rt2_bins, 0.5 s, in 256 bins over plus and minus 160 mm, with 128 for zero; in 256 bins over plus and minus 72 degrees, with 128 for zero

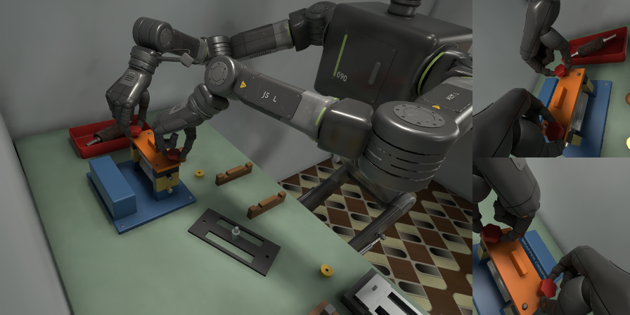R 604 -159 140, 0 0 -100, 78 62 0, 13, tips 14 27 124, 15 67 125, 6 43 70, -9 40 62, -21 39 56. L 546 -43 140, 0 1 -100, -84 55 1, 14, tips 16 -26 124, 15 -66 125, 6 -43 70, -10 -40 62, -21 -39 56. Base. Camera 725 467 544, -45 -66 -60, -87 47 14

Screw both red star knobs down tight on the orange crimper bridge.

0 128 128 128 129 129 54 255 128 128 128 128 128 128 128 128 124 127 128 126 127 128 126 128 128 128 128 129 54 255 128 128 128 128 128 128 128 128 124 128 127 126 127 127 126 128 128 128
